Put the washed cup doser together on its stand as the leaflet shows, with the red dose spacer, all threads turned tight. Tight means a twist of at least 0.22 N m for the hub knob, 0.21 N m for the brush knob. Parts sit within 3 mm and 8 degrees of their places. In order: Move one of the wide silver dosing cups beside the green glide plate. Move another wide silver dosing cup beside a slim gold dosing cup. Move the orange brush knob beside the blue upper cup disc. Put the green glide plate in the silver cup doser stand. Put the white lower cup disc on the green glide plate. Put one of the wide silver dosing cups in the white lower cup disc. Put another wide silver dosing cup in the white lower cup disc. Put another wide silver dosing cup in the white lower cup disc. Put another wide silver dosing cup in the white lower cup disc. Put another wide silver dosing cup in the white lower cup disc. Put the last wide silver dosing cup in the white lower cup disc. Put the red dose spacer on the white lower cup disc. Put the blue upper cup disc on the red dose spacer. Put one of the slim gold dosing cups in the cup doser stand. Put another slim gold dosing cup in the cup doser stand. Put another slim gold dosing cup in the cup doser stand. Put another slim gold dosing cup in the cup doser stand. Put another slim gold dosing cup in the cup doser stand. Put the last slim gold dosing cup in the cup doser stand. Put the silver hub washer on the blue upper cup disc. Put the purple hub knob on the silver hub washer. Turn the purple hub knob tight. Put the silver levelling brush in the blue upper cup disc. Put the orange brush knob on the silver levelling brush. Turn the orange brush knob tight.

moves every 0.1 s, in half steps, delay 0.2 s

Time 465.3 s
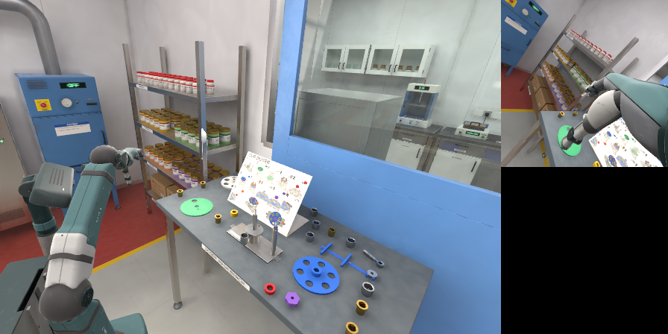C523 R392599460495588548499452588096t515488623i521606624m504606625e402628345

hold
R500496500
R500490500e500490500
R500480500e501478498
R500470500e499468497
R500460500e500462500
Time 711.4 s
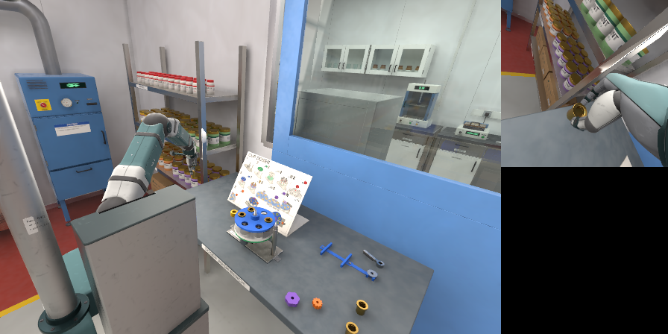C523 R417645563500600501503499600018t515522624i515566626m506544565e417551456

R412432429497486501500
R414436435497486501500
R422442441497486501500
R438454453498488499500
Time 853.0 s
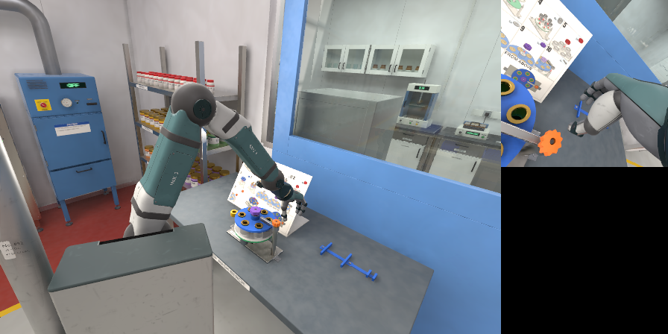C523 R547633446508599506581490558052t515512625i521579626m504578625e471522385

R442506481480472495500t500501500i500500499m501500500
R438506482478470494500
R448506484482474496500i500501500m500501500
R463504489486480498500
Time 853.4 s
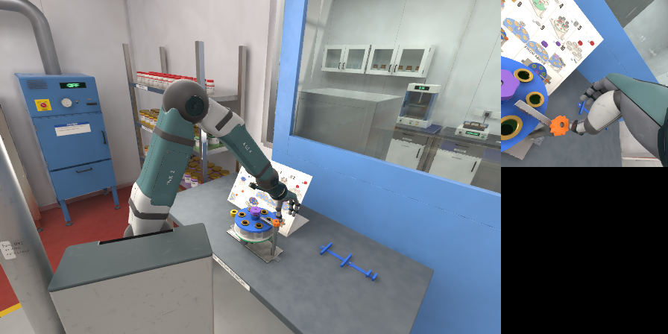C523 R538633442511599496570495571047t515515624i521577625m504577625e464520382

R480502495
hold
hold
R498516504500498500500t500503500i500497500m500497500
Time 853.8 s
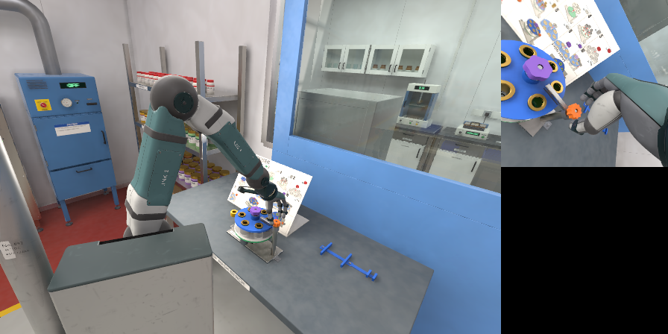C523 R532634440513599490561500579047t515515625i521578626m504578625e462519381

R498528504t500505500i500495500m500495500
R501522503t500505500i500495500m500495500
R501508503t500505500i500494500m500495500
Rt500504500i500494500m500495500
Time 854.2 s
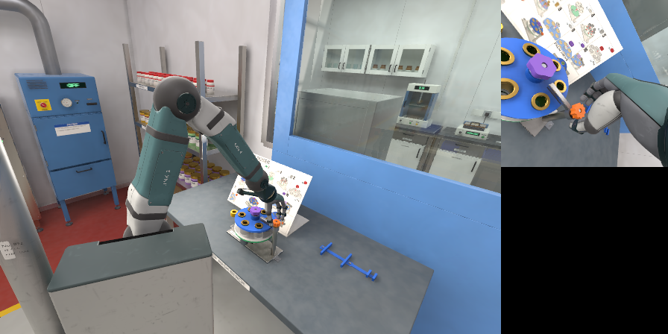C523 R531637440514599489561500579042t515518625i521575626m504575625e464520382

Rt500504500i500494500m500495500
Rt500505500i500494500m500495500
Rt500505500i500494500m500495500
R501500498503508504500t500505500i500499500m500495500
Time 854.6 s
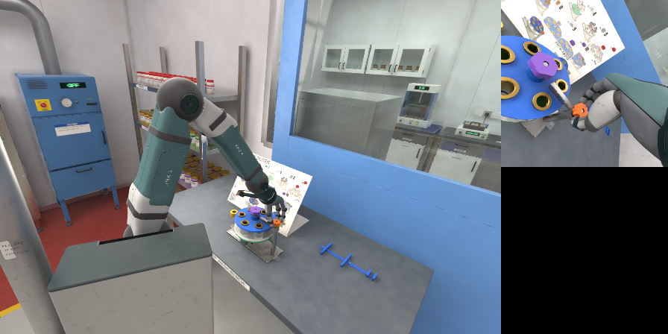C523 R531638441514599490561500579029t516523625i521567626m504568625e464520383

R503500499506516510500t499500500m500495500
R504500497510522511500t500508498i500493498m500498499
R504500497510522511500t502521493i499484495m500494497
R502500496511522510500t503527491i499482494m500493496
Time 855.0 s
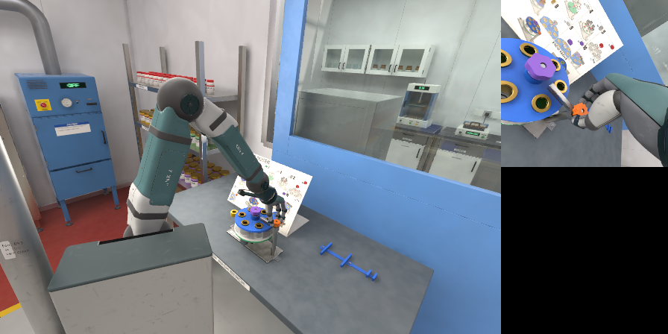C523 R532638441509599492567500575025t515525625i521566626m504565626e465520383

R501498498511522510500
R504498497511522510500t506528490i499480493m501492497
R504498497513522510500t507531488i499478491m501490496
R504498497514522509500t508534486i498477491m501489496
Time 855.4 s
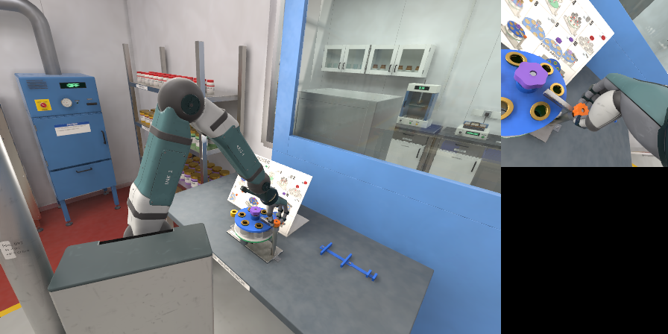C523 R532638440500600499578500563022t512527624i521564626m504565625e465520383

R503498495514522509500t509534486
R503498495514522509500
R503498493514522509500m500488495
R503498493514522507500
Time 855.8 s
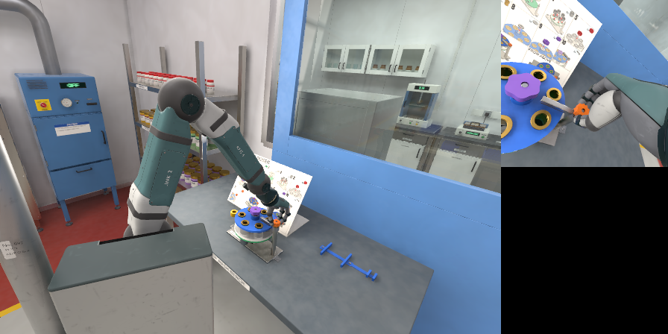C523 R531638441495600508586500551020t513528624i520563625m504565625e465520382

R502500492514522507500
R502500492514522507500
R502500492513520506500
R502498492509512504500
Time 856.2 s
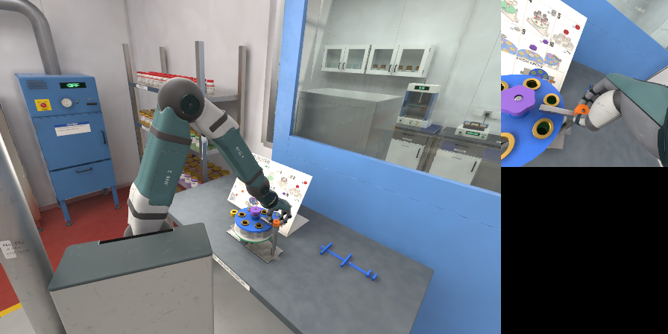C523 R532638441492598520593500536020t514529624i519562626m503565624e465520382

R501498494504506502500
hold
hold
hold
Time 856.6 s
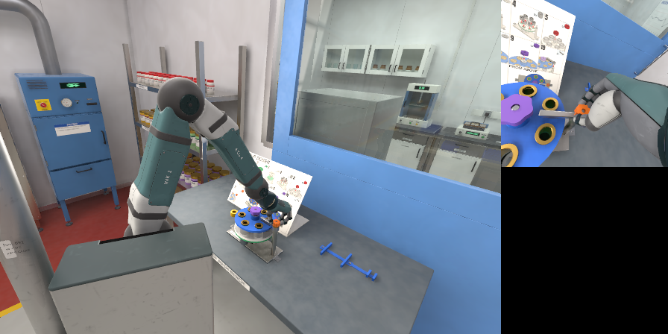C523 R532638441492596526596500529020t514528624i519562625m503565624e465520382

R501500498500500500500
hold
hold
hold
R501500498500500500500m501489497
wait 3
R500500496t505524492i501485494m500492498
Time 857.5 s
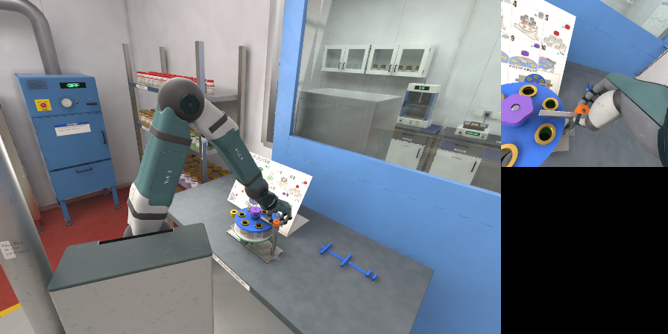C523 R532638441492596526596500529020t514528624i519562625m504565624e465520382

R502498492500502500500t501507499i500495499m500498500
Rt500499500i499501500m500501500
Rt500497500i499503500m500503500
R500500496t500495499i499506499m500505499
Rt500489499i500514499m500513500
Rt500490500i501515499m500509501
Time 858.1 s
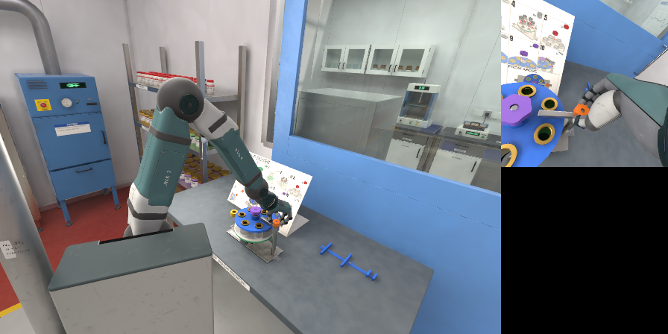C523 R532638440492596526596500529026t515525624i520566626m503567625e465520382

Rt500495501i501509500
R499500502495492497500i501501500m501500500
R498500504485476490500i501497500
R497500505476462484500t501501500
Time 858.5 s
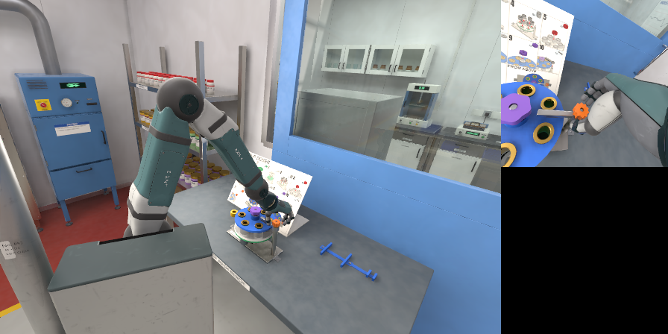C523 R532638440492596526596500529047t514516624i520580625m503577625e465520382

R497500505473456483500
R497498505473456483500
R496500505474456481500
R496500505475456482500
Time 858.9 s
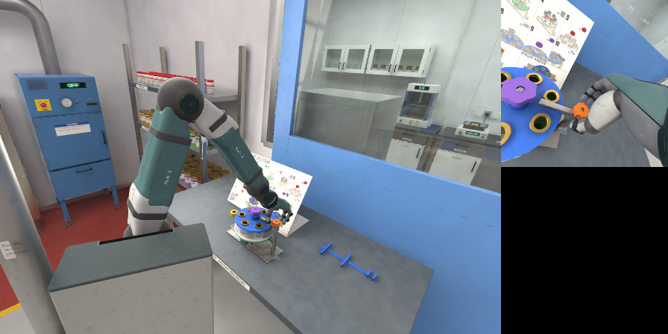C523 R532638440499600507584497554045t515517625i521577625m504576625e465520382

R496500505477458483500
R496500505482470487500
R496500503492486494500
hold
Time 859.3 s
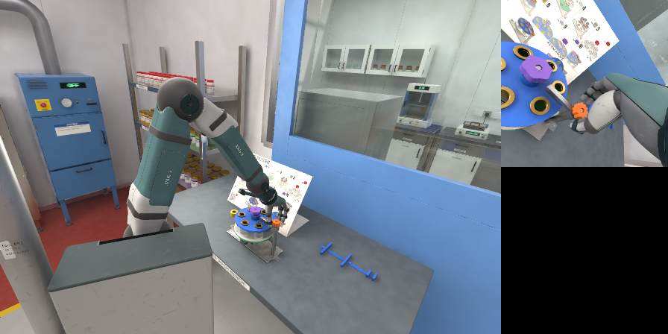C523 R532638440511599492565499576044t515517625i521577625m504576625e464520383

R500500500
hold
Rt500505500i500496501m500496501
hold
Rt500505500i500495500m500495500
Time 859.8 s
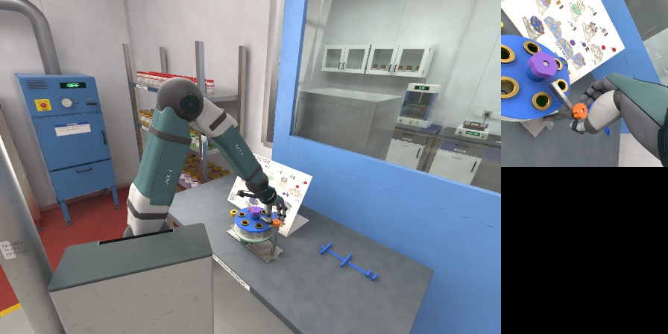C523 R532638440514598489561500580044t515517625i521577625m504576625e464520383

Rt500505500i500493500m500494500
Rt500504500i500493500m500494500
Rt500505500i500494500m500495500
Rt500505500i500493500m500494500
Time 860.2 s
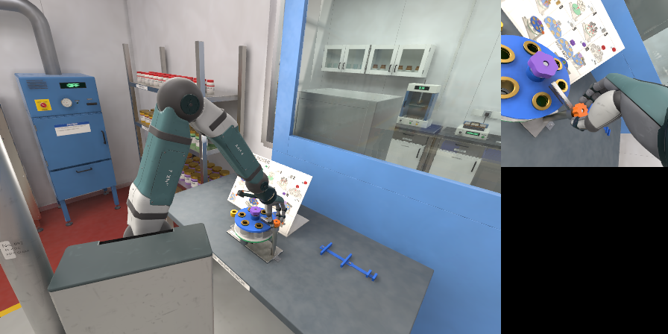C523 R532638440514598489561500580029t515524625i521568626m504568626e464520383

Rt500505500i500498500m500494500
Rt500507498i500494498m500498499
Rt501520494i499486495m500494497
Rt503531488i499479492m500490495
hold
Rt503530488i499479492m500488495
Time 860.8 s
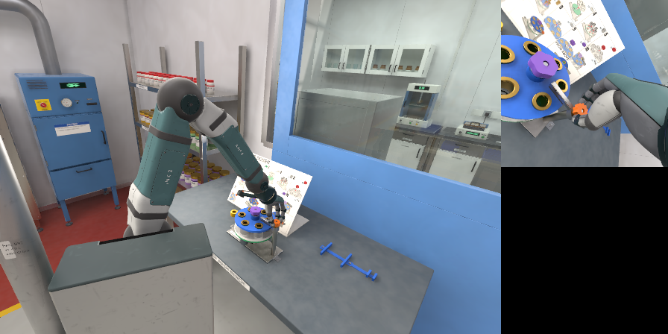C523 R531638440514598489561500580022t515528624i521564625m504565625e464520383

Rt503531488
Ri498479492m501488495
Rt503532487i497479492
Rm501487495
Rt504533486i498478491
R503498499501504503500t504534486
R504498497506512507500
R504498497508520511500
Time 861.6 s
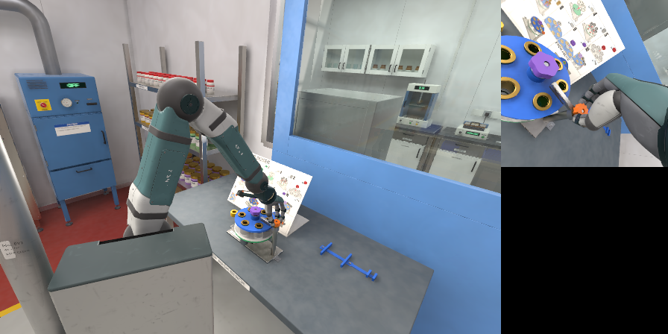C523 R531638441514598489561500580021t515528624i521563625m504565625e464520383

R504498497510522511500
R504498497510522511500
R504498497511522510500t507534485
R504498497513524510500
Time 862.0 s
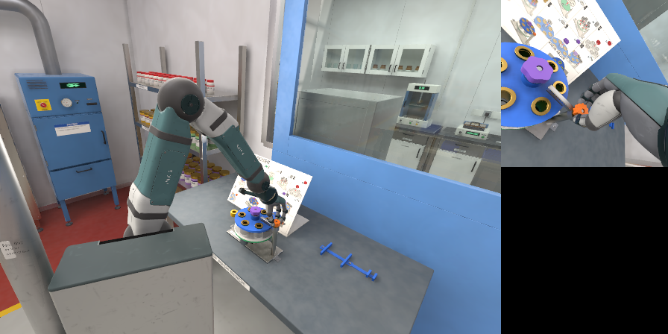C523 R531638441506600494570500572020t513528624i523562625m504565625e465520383

R504498495513524510500
R504498495511522510500
R504498495512522508500t511534486m501486494
R504498495514524509500
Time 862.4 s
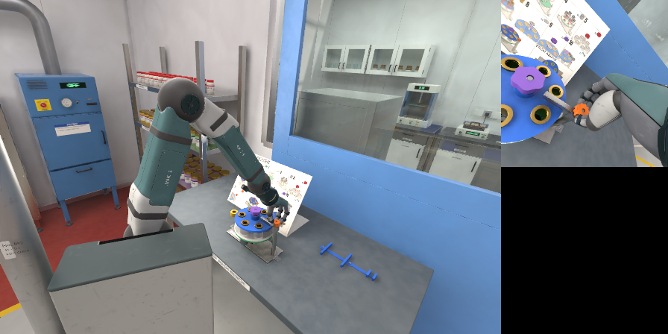C523 R531638441498600503582500558020t510529624i524562625m504565625e465520383

R504498495514524509500t514534486
R505498494514522507500
R503498493514522507500t516534486i496479491
R503498493514522507500
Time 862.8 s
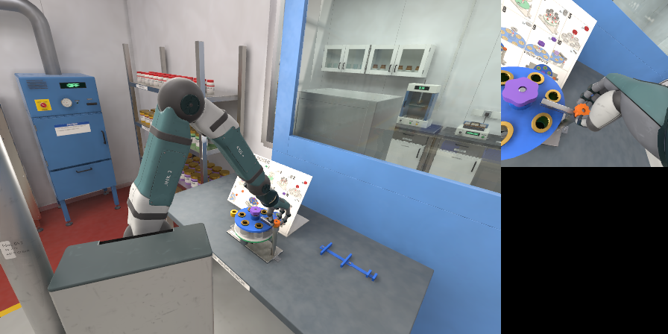C523 R531638441493599512589501546019t509529624i524561625m504565625e465520382

R503498493515522505500
R503500493514518504500t517534485
hold
hold
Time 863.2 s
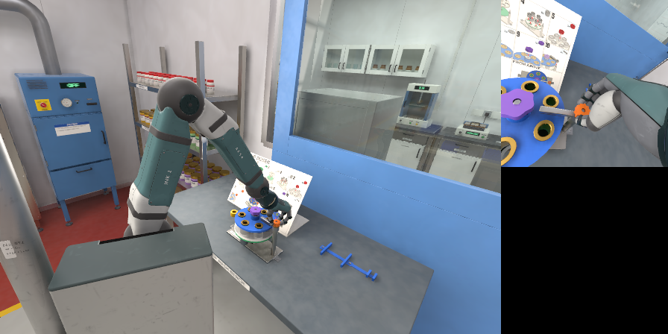C523 R532638441492597523595500533020t509529624i522563626m504565625e465520382

hold
Rt518535484m501487495
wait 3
Rt514528490i499482493m500490497
Rt505510498i500494498m500497499
Rt500499500i500501500m500501500
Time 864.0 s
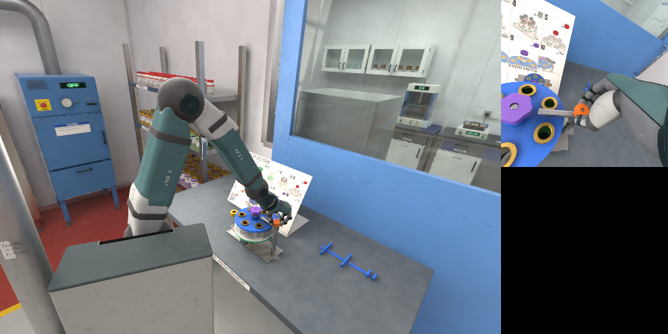C523 R532638440492596526596500529021t510528624i521564626m504565625e465520382

Rt500497500i500503500m500503500
R501500498t501495500i499505500m500505500
Rt503488500i500514499m500514500
Rt504490500i500511499m500510500
Rt504494500i500506499m500505500
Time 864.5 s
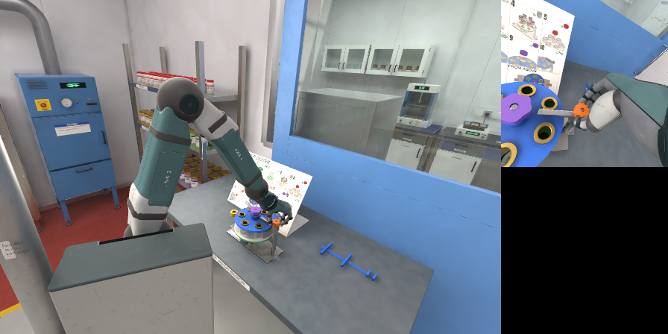C523 R532638440492596526596500529035t511522624i521571626m504572625e465520382

Rt502499500m500499500
Rt501501500i500499500
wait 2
R499498502490484493500
R498498504478466485500
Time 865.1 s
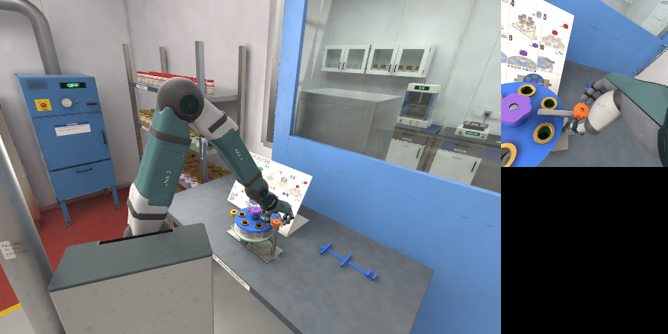C523 R532638440492596526596500528045t514517624i521577625m504577625e465520382

R497500505473458483500
R496500505473456483500
R497500505473456483500
R496500505474456481500
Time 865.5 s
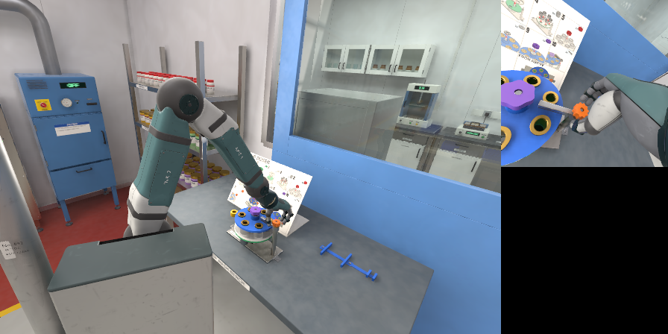C523 R532638440497599510586497551045t515517624i521576625m504577625e465520382

R495500506475458482500
R495500506478462485500
R496500503486478491500
hold
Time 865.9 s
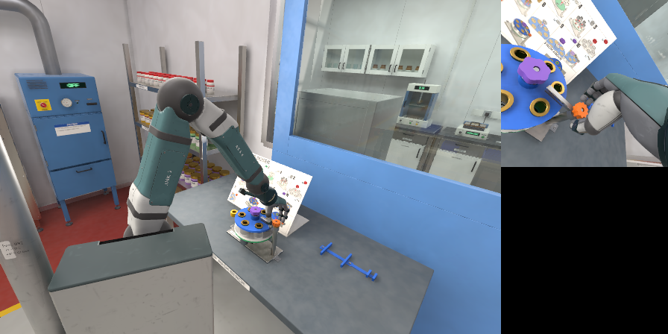C523 R532638440511599492566499576045t515517624i521576625m504577625e464520383

hold
hold
Rt501504500i500496500m500495500
hold
Rt500504500i500496500m500495500
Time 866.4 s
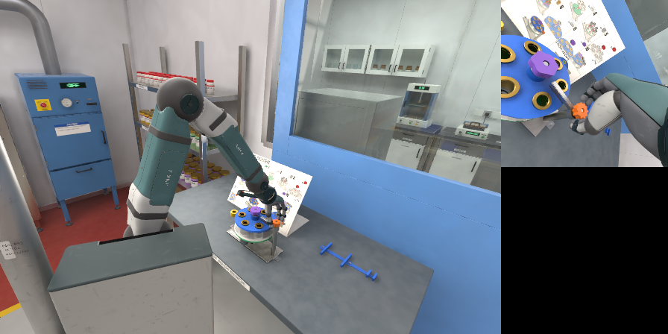C523 R531638440514598489560501580045t515517624i521576625m504577625e464520383

Rt500503500i500496500m500495500
Rt500503500i500496500m500495500
Rt500503500i500496500m500495500
Rt500503500i500496500m500495500
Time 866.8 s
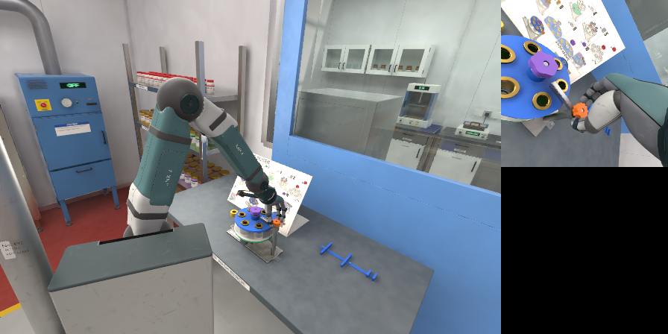C523 R531638440513599489561500580035t515521624i521572625m504570625e464520383

Rt500503500i500496500m500495500
Rt500503500i500496500m499500500
R500500500t500498500i500496500
Rt500504499i500498499m500497499
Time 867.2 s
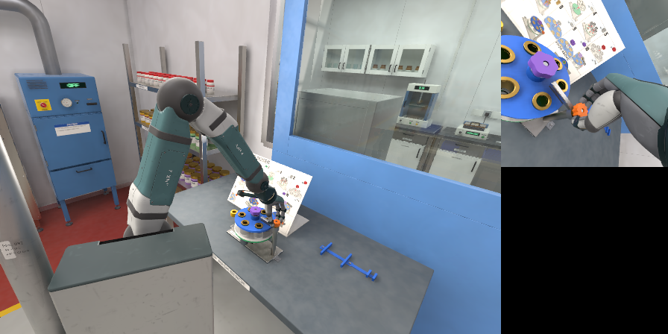C523 R532638440513599489561500580026t515525624i521566625m504565626e464520383

Rt501517496i500490497m501492498
Rt502520495i500489496m501492497
Rt502521494i500487496m500492497
Rt502521493i499486495m500491496
Rt501522493i499485495m500490496
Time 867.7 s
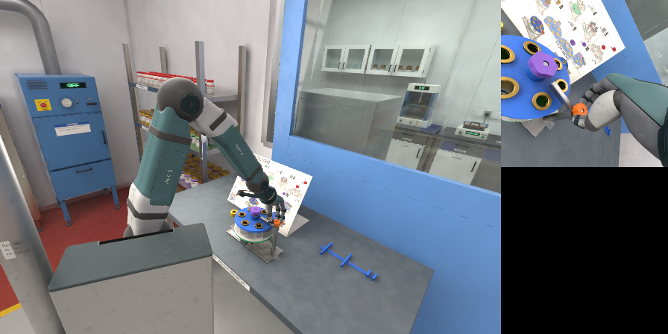C523 R532638440513599489561501580021t516527624i522564625m504564625e464520383

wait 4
R500500500502504501500
R501500498506512507500
R503500499508520511500
R504500497510522511500t502524492i499485495m501489496
R502498496511522510500t504528490i499484494m501488496
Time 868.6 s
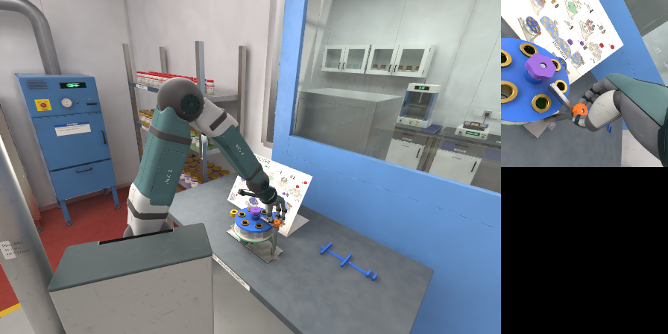C523 R532638441508599492567501575021t514527624i521563625m504564625e465520383

R502500496511522510500t505531488i499482493m501487495
R503500495513524510500t507532487i498481492m501486494
R503500495513524510500i498482493
R503500495511522510500m500485494
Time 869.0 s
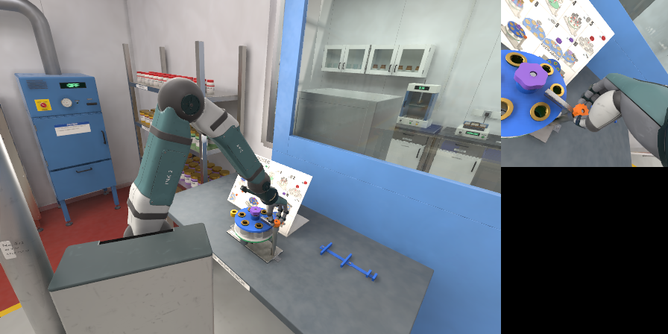C523 R532638441501600498576500565020t512528624i522562624m504564625e465520383

R503500493512522508500
R503500493514524509500t511532487
R503500493514524509500
R504500491514524509500t514532487
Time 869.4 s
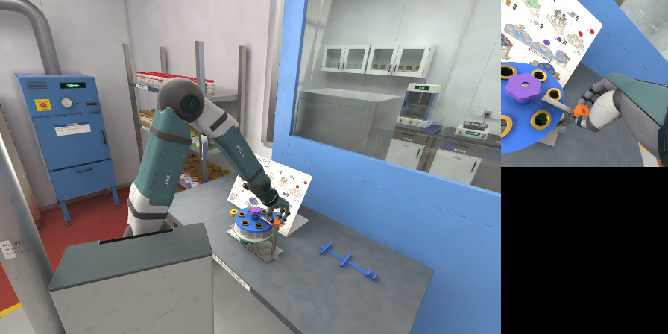C523 R532638441495599509587500550020t508528623i521561625m505566625e465520382

R502500490516524508500
R502500490516524508500t517532487m500483494
R502502490514522507500
R502502490511518505500
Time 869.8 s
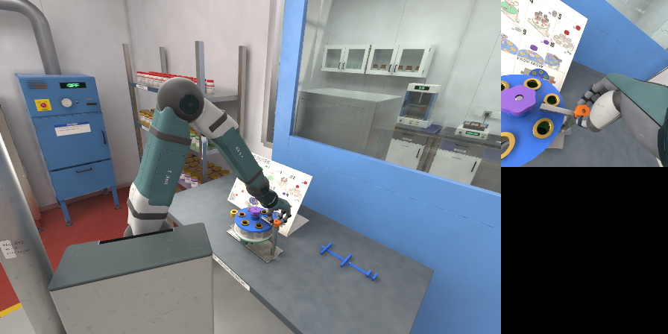C523 R532638441493598519593500538020t508529623i522561625m505567625e465520382

Rt518532486
R503500493504506502500
Rt519532486i498482492m500482493
hold
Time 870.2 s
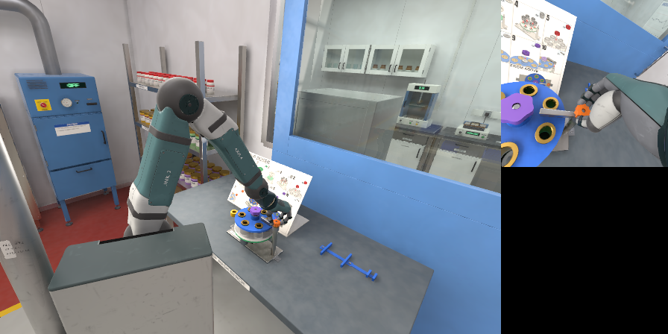C523 R532638441492596526595500530020t508529623i522561625m504567626e465520382

Rt520532486
hold
hold
R500500500500500500500
